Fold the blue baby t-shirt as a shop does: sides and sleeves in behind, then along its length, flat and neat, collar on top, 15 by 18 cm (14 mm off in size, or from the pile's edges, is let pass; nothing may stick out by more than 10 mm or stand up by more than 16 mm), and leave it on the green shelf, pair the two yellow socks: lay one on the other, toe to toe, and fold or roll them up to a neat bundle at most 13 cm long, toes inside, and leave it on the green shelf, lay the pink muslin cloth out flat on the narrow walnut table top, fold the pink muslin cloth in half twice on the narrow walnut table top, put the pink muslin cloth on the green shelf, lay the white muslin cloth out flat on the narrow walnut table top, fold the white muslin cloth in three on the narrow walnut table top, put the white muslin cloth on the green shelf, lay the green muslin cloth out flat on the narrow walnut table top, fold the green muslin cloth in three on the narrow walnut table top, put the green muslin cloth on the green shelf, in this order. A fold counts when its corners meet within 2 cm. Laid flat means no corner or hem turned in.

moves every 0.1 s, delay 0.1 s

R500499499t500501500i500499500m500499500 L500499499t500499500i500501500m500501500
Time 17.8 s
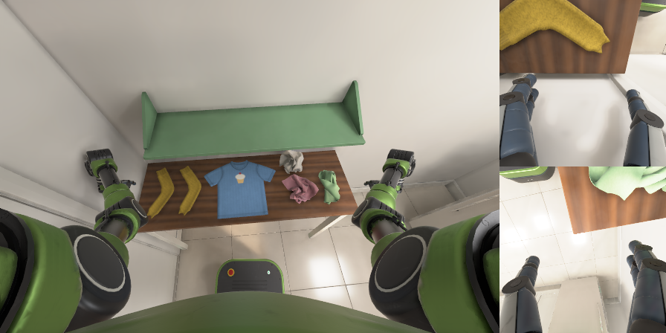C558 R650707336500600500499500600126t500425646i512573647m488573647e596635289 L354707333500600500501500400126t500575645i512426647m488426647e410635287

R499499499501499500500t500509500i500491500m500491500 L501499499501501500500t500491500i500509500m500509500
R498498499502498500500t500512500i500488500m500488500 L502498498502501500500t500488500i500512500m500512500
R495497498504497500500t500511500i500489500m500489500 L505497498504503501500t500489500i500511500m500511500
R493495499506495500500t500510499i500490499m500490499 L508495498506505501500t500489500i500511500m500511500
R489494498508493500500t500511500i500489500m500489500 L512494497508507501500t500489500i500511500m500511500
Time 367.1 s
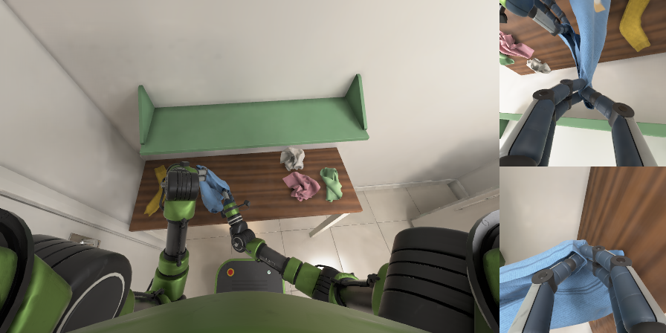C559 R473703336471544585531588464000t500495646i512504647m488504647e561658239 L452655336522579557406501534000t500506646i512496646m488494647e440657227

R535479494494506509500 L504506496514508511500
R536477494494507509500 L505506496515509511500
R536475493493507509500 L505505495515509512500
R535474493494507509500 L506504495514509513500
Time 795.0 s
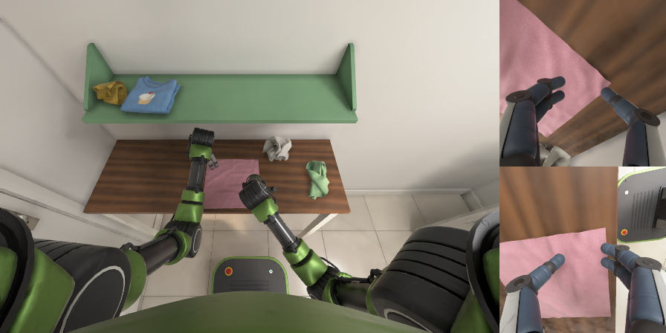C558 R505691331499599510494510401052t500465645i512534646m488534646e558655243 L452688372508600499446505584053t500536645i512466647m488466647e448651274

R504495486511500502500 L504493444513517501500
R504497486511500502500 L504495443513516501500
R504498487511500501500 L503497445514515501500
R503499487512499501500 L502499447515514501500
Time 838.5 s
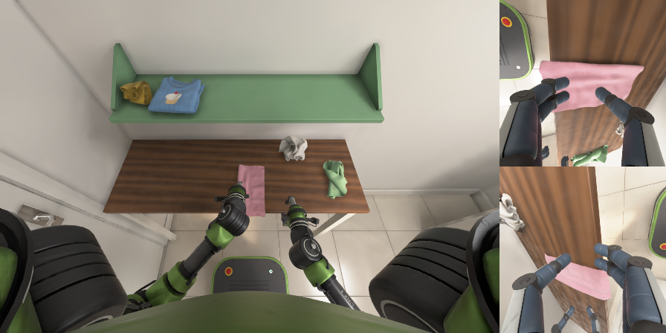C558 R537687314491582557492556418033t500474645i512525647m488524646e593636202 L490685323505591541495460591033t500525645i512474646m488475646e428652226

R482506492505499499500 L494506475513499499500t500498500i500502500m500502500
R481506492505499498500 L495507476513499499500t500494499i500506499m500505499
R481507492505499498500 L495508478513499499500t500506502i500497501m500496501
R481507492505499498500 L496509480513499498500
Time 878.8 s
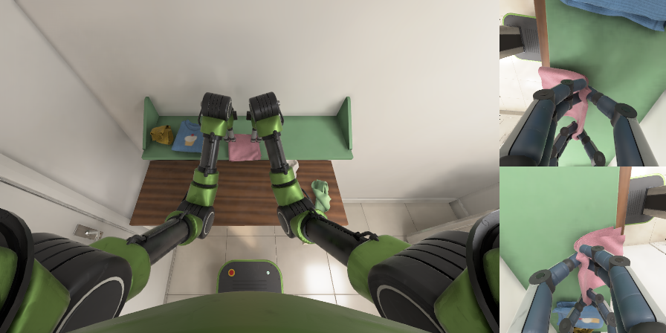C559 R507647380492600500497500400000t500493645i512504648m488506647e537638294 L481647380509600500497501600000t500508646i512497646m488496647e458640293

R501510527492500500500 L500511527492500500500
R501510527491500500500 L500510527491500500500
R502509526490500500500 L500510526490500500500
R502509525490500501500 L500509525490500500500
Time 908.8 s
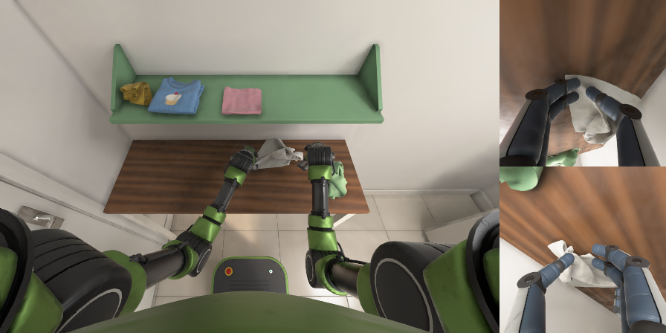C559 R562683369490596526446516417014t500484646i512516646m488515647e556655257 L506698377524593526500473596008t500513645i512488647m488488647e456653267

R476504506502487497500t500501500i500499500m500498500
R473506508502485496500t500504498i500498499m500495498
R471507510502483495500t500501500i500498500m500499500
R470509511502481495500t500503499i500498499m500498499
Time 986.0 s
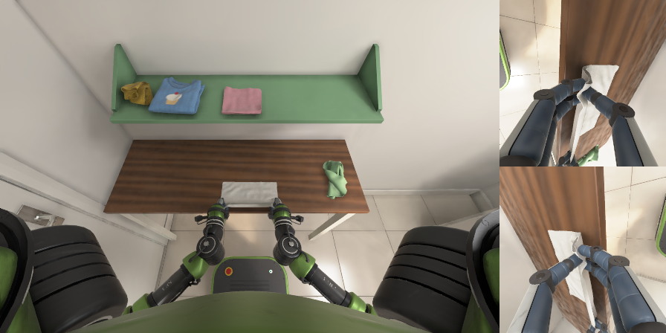C559 R524692316494584555493554416000t500493645i512502647m488502647e585645209 L470692316506584554493446584000t500507646i512496646m488497646e410644208

R500487513483499500500m500480489 L501487513484501500500
R500487513483499500500 L500488513483501500500
R500489512483499500500 L500489513483501500500
R500490512483499500500 L500490513483501500500
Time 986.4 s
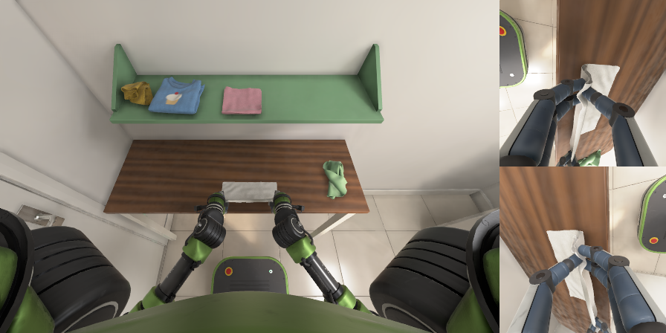C559 R524689320493592538493538408000t500493645i512502647m488502647e574649211 L470689320506592538493462592000t500507646i512496646m488497646e421649210

R500491512483499500500 L501491512483501500500
R500492512483499500500 L501492512483501500500
R500493513483499500500 L500493513483501500500
R500494513483499500500 L500494513483501500500
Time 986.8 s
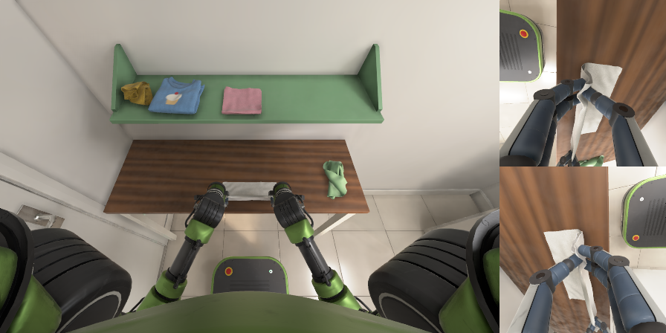C559 R524686324493598519493518402000t500493645i512502647m488502647e565654219 L470686324507598519494482598000t500507646i512496646m488497646e431653219

R500495512484499500500 L500495512484501500500
R500496511485499500500 L500495511485501500500
R500497509488499500500 L500496509487501500500
R500497508490499500500 L500498508490501500500
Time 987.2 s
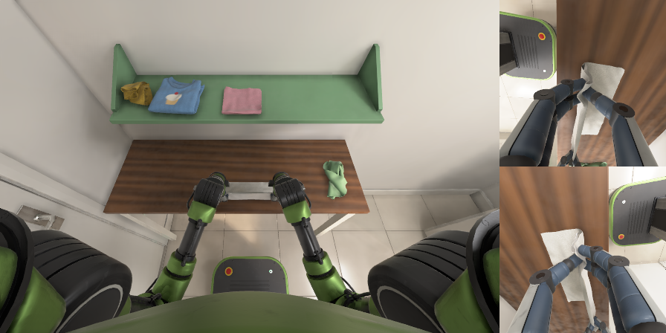C559 R524685327493600503494503400000t500493645i512502647m488502647e558656230 L470685327507600503495498600000t500507646i512496646m488497646e437656230

R500498506492499500500 L500498506492500500500
R500498504494500500500 L500499504495500500500
L500499502497500500500
L500499500
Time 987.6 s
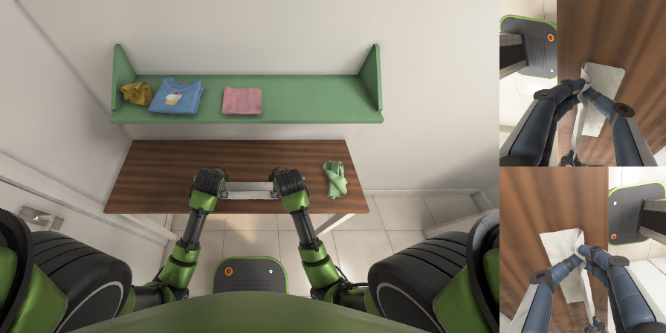C559 R524685328493600497495496400000t500493645i512502647m488502647e555657236 L470685329507600497495503600000t500507646i512496646m488497646e440657236

hold
hold
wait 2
R500500501499500500500 L500500501499500500500
R500501503498500500500 L500501502498500500500
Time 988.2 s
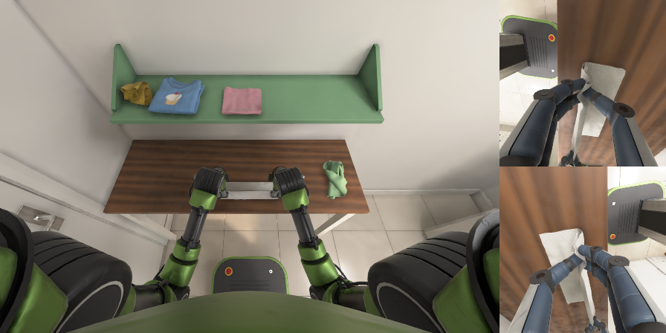C559 R524685329493600496495496400000t500493645i512502647m488502647e555657237 L470685329507600497495504600000t500507646i512496646m488497646e440657236

R500502506496500500500 L499502505496500500500
R499504508494500500500 L499503508494500500500
R499505511492499500500 L499505512491500500500
R499506514490499500500 L499507515490500500500
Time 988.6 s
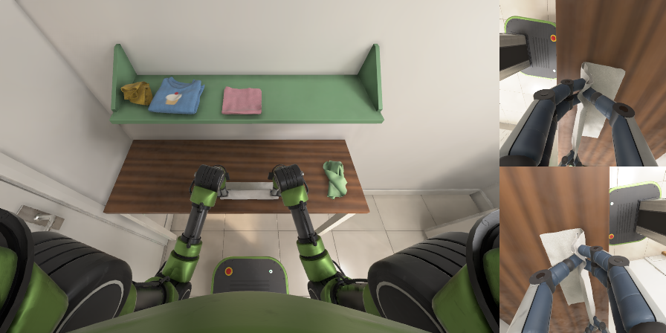C559 R524686331493599492495491401000t500493645i512502647m488502647e553657242 L470686331507599492495508600000t500507646i512496646m488497646e442657241

R500508516489499500500 L499509517489500500500
R500510518488500500500 L499510518488500500500
R500513518488500500500 L500512518488501500500
R501514518489500500500 L500513518489501500500
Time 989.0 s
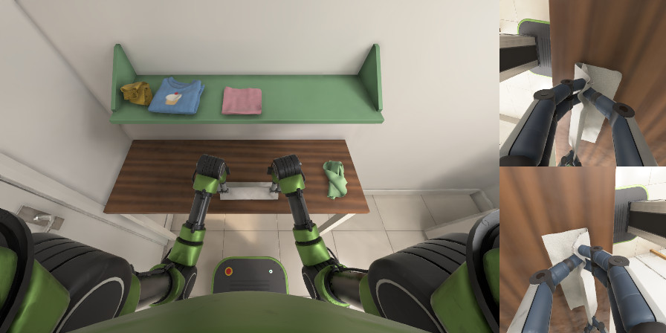C559 R524689336493597478495478403000t500493645i512502647m488502647e550657252 L469689336507597478496523597000t500507646i512496646m488497646e445657252

R501514516491500500500 L500514516491501500500
R500513514493500500500 L500513514493500500500
R500512511494500500500 L500512511495500500500
R500510509 L500510508496500500500
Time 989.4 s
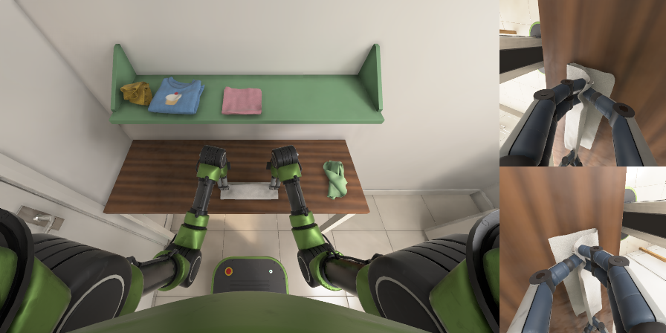C558 R526692345492595470494469405000t500493645i512502647m488502647e549655265 L472692346507595469498531595000t500507646i512496646m488497646e447655266

R500508506497499500500 L500508506497500500500
R500505504 L500506504
R500503502499500500500
hold
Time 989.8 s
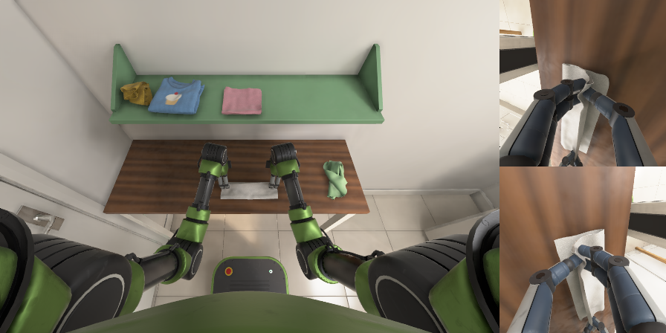C558 R526695348492594466495466406000t500493645i512502647m488502647e549654267 L472695348507594466498534594000t500507646i512496646m488497646e448654269

hold
hold
R500499499
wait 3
R500499498
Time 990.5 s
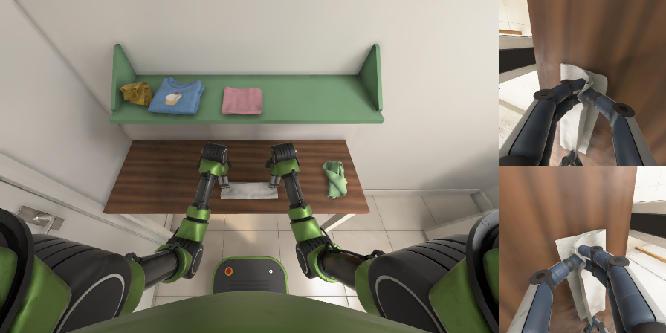C558 R526695348492594466494466406000t500493645i512502647m488502647e548654268 L472695349507594466498534594000t500507646i512496646m488497646e448654269

hold
hold
R500499499
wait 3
L500500500
R500500500
R501501501 L500501501
R501503501 L500502501
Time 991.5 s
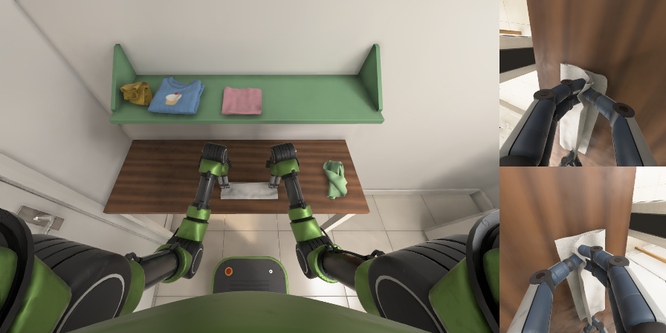C558 R526695348492594466494466406000t500493645i512502647m488502647e549654268 L472695349507594466498534594000t500507646i512496646m488497646e448654269

R501504501 L499504502
R500505502 L499505502
R500504502 L499505502
R500504502 L500504502
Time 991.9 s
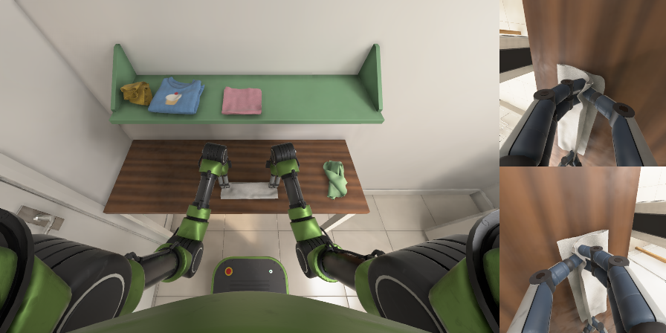C558 R526697349492594466494465406000t500493645i512502647m488502647e548654268 L472697350507594466498534594000t500507646i512496646m488497646e448654270

L500503501
R500502501 L500502501
hold
hold
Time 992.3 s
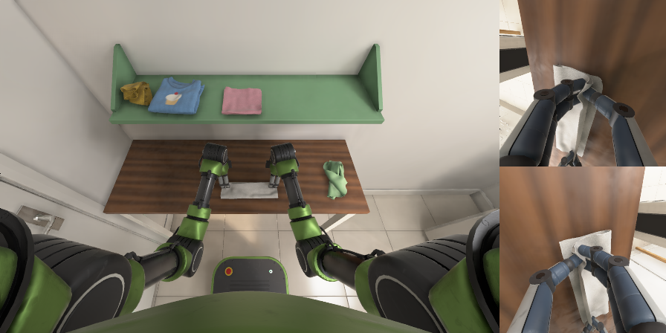C558 R526698349492594466494466406000t500493645i512502647m488502647e548654268 L472698350507594466498534594000t500507646i512496646m488497646e448654270

hold
R501499499 L500499499t500475486
R501498499t500518490i500487493m500486492 L500498499t500481489i500512493m500512493
R500497499t500501497i500504498m500504498 L500497500t500499496i500496498m500496498
R500497500t500485499i500519500m500519500 L500497500t500516499i500481500m500485500
R500497500t500481501i500525501m500525501 L500497500t500517500m500479501
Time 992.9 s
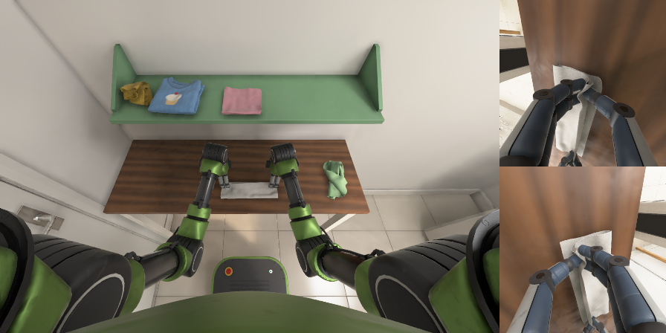C558 R527697349492594466494466406000t500492644i512504646m488504646e548654268 L472698351507594466498534594000t500507645i512494645m488495645e448654270

R500497500t500479501i500523500m500522500 L500497500t500522501i500479501m500477501
R500497500t500489501i500513500m500512500 L500497500t500512501i500489501m500486501
R500497500t500496500i500504499 L500497500t500506500m500494500
R500497500i500501500m500501500 L500497500t500501500
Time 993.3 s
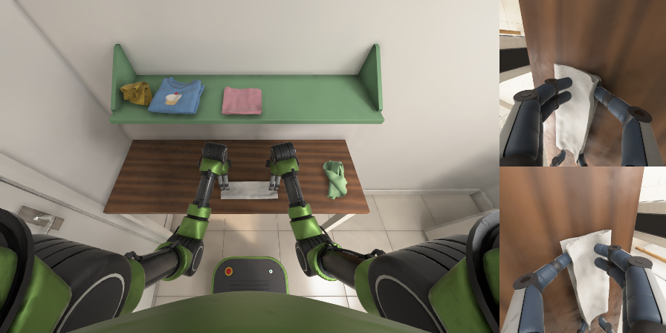C558 R527697349492594466494466406037t500472645i512527646m488526647e548654269 L472697351507594466498534594037t500528645i512474646m488473647e448654270

R500497500 L500497500
R500497500 L500497500
R500497500 L500497500
hold
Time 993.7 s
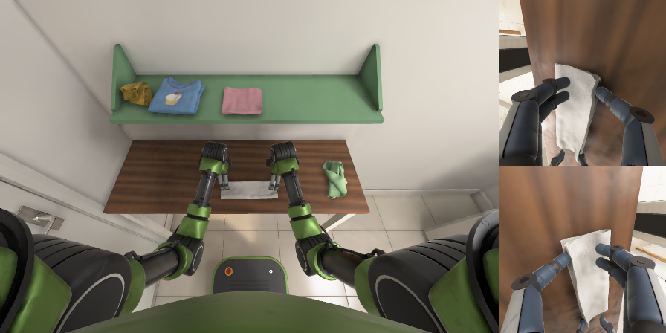C558 R527696350492594466494466406037t500472645i512527646m488527647e548654269 L472696351507594466498534594038t500528645i512474647m488473647e448654271

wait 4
L500499499
hold
hold
R500499501 L499499500
R501499503 L499499503
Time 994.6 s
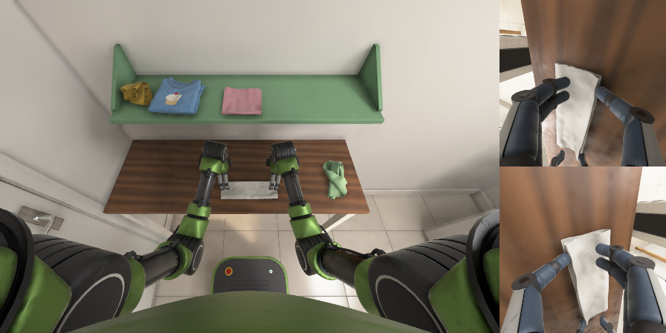C558 R527696350492594466494466406037t500472645i512527646m488527647e548654269 L472696351507594466498534594038t500528645i512474647m488473647e448654271

R501499507 L498499506
R502499509 L498498508
R502494509502500500500 L498494509502500500500
R502488508505500500500 L499488507505500500500
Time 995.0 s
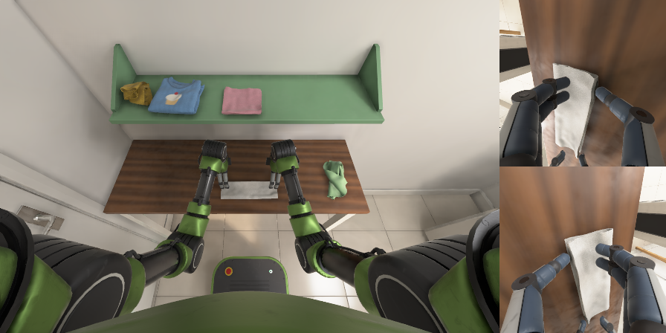C559 R525696347493594466496465406037t500472645i512527646m488527647e547654267 L469696347507594466496534594038t500528645i512473647m488473647e448654267

R501482502508500500500 L499483501508500500500
R500481494510500500500 L500480493509500500500
R499482484511500500500 L501481484510499500500
R498484477511500500500 L502484478510499500500
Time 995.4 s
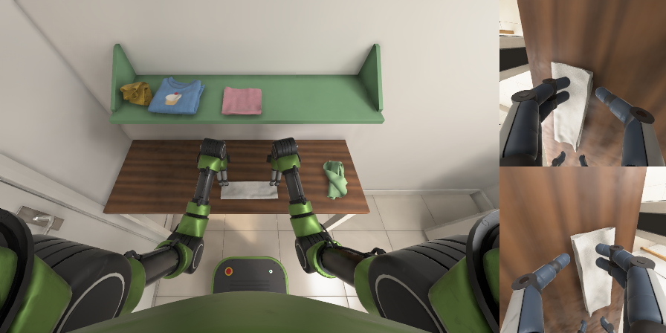C558 R527691353492596474494473404037t500472645i512527646m488527647e549654267 L471691353507596473498527596038t500528645i512473647m488473647e448654269

R498489474509500500500 L502490474510500500500
R498494473508500500500 L502494474508500500500
R498499475506500500500 L502498475506500500500
R497501477505501500500 L502501477505500500500
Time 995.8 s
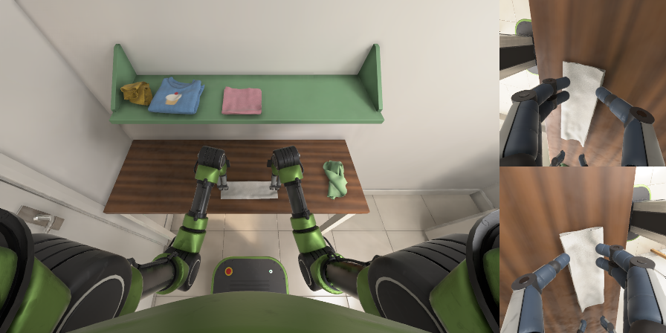C559 R524688340493599485496484401037t500472645i512527646m488527647e550657252 L469688340507599484496516599038t500528645i512473647m488473647e445657252

R497502480504501500500 L502502480504500500500
R497502483503500500500 L502503483504500500500
R498503487502500500500 L502503487
R499502490502500500500 L501503490
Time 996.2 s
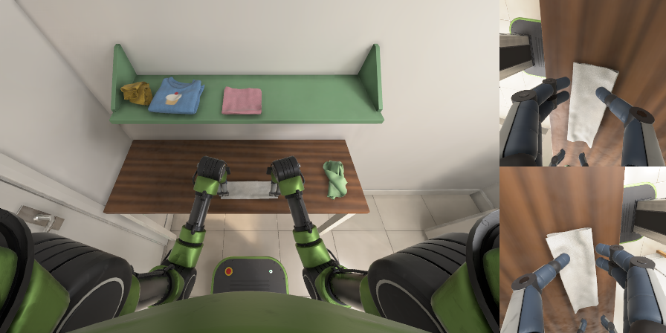C559 R524689335493599488495488401037t500472645i512527646m488527647e552657245 L470689335507599488496512599038t500528645i512473647m488473647e443657244

L500501494
hold
R500500498 L500500498
hold
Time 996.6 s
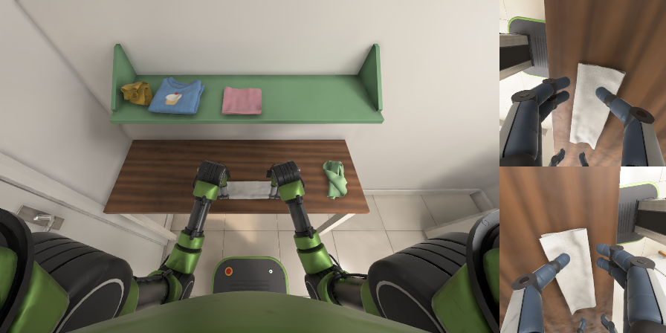C559 R523690333493599490495489401037t500472645i512527646m488527647e553657243 L470690333507599489495511599038t500528645i512473647m488473647e442657243

hold
R497500498 L503500498
R494500498 L506500498
R490501497 L510501497
R486502497 L514502496
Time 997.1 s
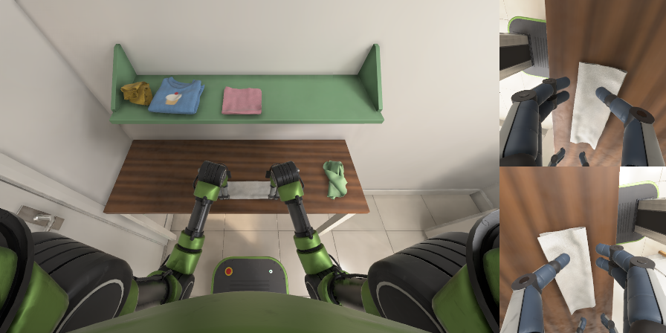C559 R522690333493599490495489401037t500472645i512527646m488527647e553657243 L471690333507599489495511599038t500528645i512473647m488473647e442657243

R482504496 L518504495
R480507495 L520507495
R480511494 L520510494
R483514494 L518513494
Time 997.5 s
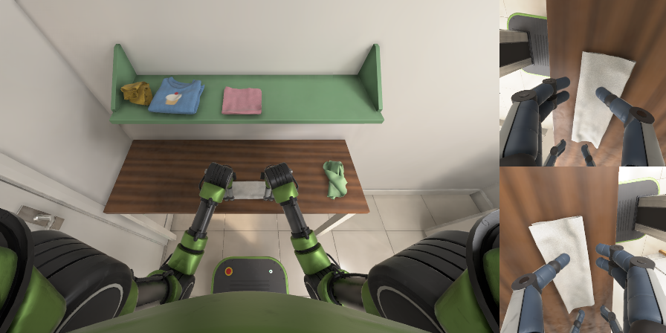C559 R516692332493599490495489401037t500472645i512527646m488527647e552657244 L477692332507599489495511599038t500528645i512473647m488473647e443657243

R488516494 L512515494
R492516494 L507517495
R497516495 L503516496
R499514497 L501515497
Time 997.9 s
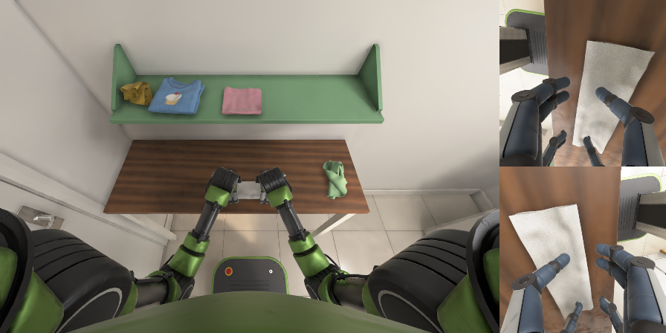C559 R513698330493599490495489401037t500472645i512527646m488527647e553657242 L480698330507599489495511599038t500528645i512473647m488473647e442657242

R500512498 L501512498
R500508499 L500508499
L500505499
hold
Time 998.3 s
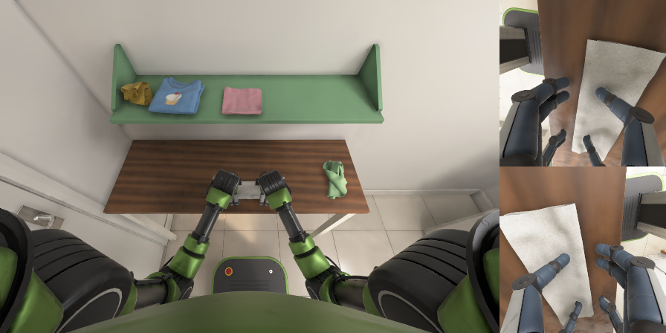C559 R513700330493599490495490401037t500473645i512527646m488527647e553657242 L481700330507599489495511599037t500527645i512473647m488473647e442657241

hold
Lt500501501
hold
L500502498
hold
R500501498 L500502496
R500501496 L500502495
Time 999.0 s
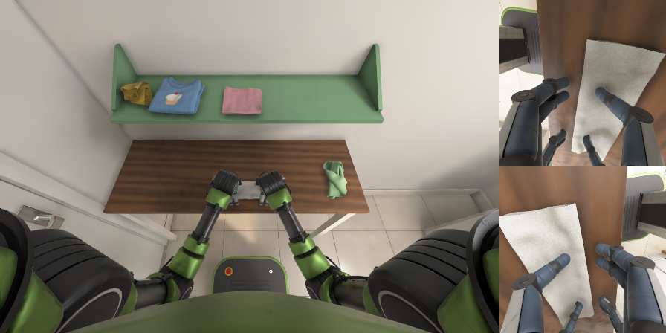C559 R513700330493599490495490401037t500473645i512527646m488527647e553657242 L481700330507599490495510599037t500527645i512473647m488473647e442657241

R500501492t500499501 L500502491t500502501
R500501489 L500502488500500500500
R500501485 L499502484
R500502482 L499503482
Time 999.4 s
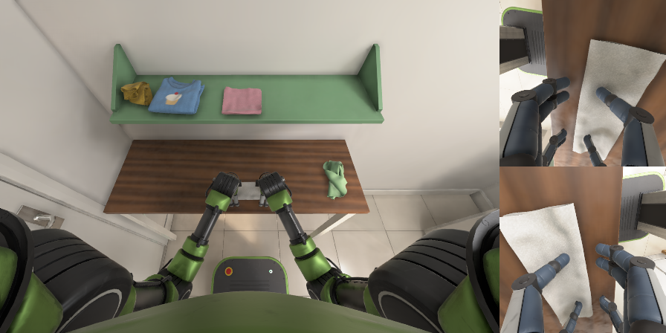C559 R513700328493599491495490401038t500472646i512527646m488527647e554657240 L481700328507599491495510599039t500529646i512473647m488473647e440657239

R500502480500500500500 L499503480
R500502479 L499503479t500499500
R500502478t500501500 L500503478
R500502479500500500500 L500503479500500500500
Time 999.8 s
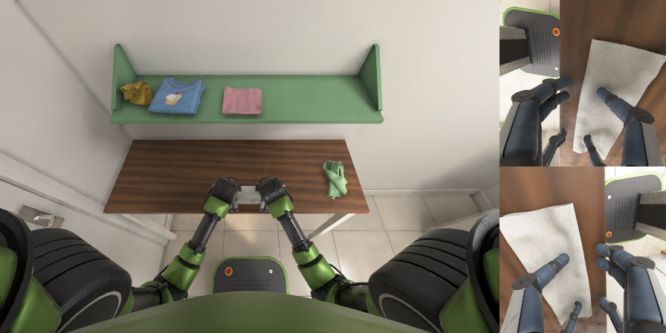C559 R513700322493599491495491401038t500471646i512527646m488527647e557657235 L481700322507599491495509599038t500529646i512473647m488473647e438657234

R500502480502500500500 L500503480502500500500t500499500
R500503481505500500500t500501500 L499503481505500500500
R500504482509500500500 L499504481509499500500t500498500
R500505482513501500500t500501500 L499505482513499500500
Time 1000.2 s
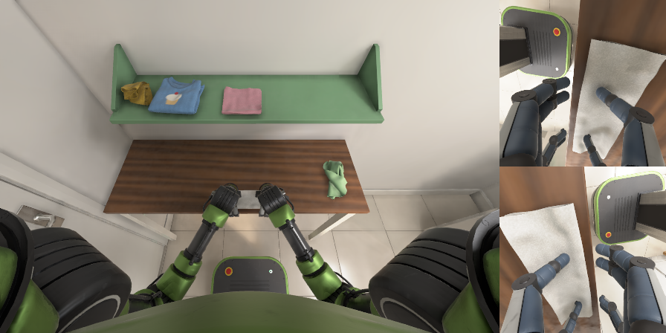C559 R513700317493600497495496400037t500472646i512527646m488527647e562656229 L481700317507600497495504600038t500528646i512473647m488473647e433656228

R500506483515501500500 L500506483515499500500
R500506484516501500500 L500507484516500500500
R500506486517500500500 L500507486517500500500
R500506487517500500500t500502500 L499507487517500500500
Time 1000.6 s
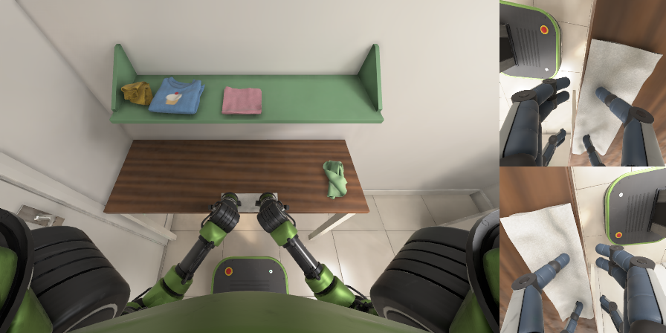C559 R513702313493599514493514401038t500472646i512527646m488527647e571653222 L481702313507599514494486599038t500528646i512473647m488473647e424653220

R500506488517500500500 L499507488517499500500
R500506489517500500500 L500506488517499500500
R500506490517500500500 L500506489516500500500t500498500
R500505491515500500500 L500506491515500500500
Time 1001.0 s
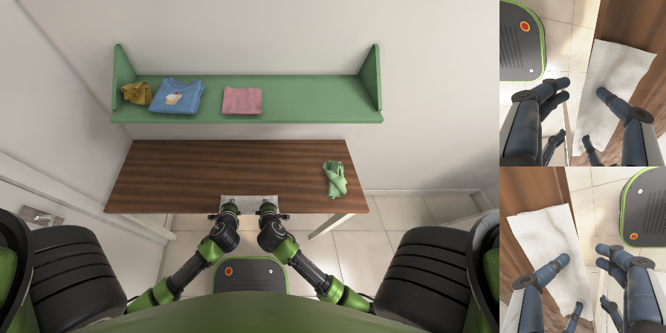C559 R513703310494594532493532405037t500472646i512527646m488527647e581650220 L481703310507594533493468594038t500528646i512473647m488473647e414649218

R500504493513500501500t500502499 L500505493512500500500t500497500
R500504495511500501500 L500504495510500500500
R500503496508500501500 L500503496508500499500
R500502497506500500500 L500502497506500499500
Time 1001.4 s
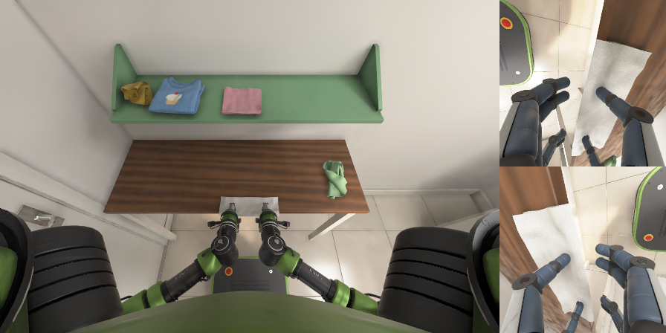C559 R513704308493589545493545411036t500473645i512527646m488527647e586648221 L481704308507589545493455589037t500528646i512473647m488473647e408648220

hold
Rt500500501
Lt500498499
hold
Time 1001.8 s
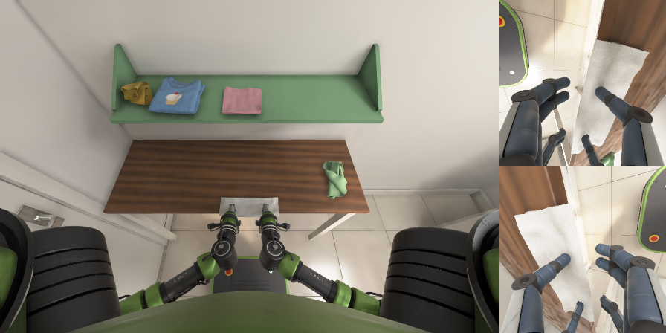C559 R513705308493588547493547412036t500473646i512527646m488527647e588648222 L481704308507588547493453588037t500527646i512473647m488473647e407647220

hold
L500501500
Rt500500499
Rt500499499 Lt500499500
R500500500502500500500 L500501500502500500500
R500500500504500500500 L499501499504500501500
R501500499507500500500 L498501499507500501500t500499500
